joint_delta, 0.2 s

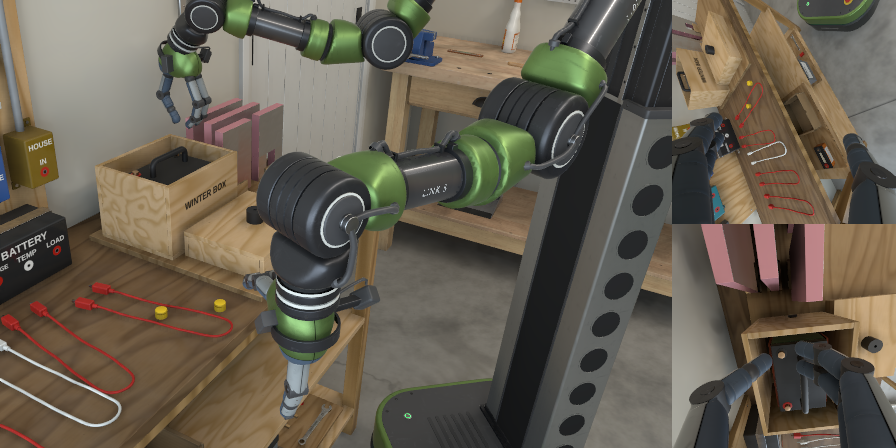R joints 3 28 76 -23 -74 -143, 681 -293 215, -4 2 -100, -77 64 4, 25, tips 0 -22 145, 12 20 146, -12 20 146. L joints 29 33 63 0 -96 -110, 606 412 191, 10 -64 -76, -12 76 -64, 126, tips 0 75 145, 12 -74 147, -12 -74 147. Torso joints 765. Base. Camera 705 964 642, -25 -85 -47, -97 24 7

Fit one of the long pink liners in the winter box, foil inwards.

R585461564546509412499t500500500i500499500m500500500 L500500499500500500500 B500500500
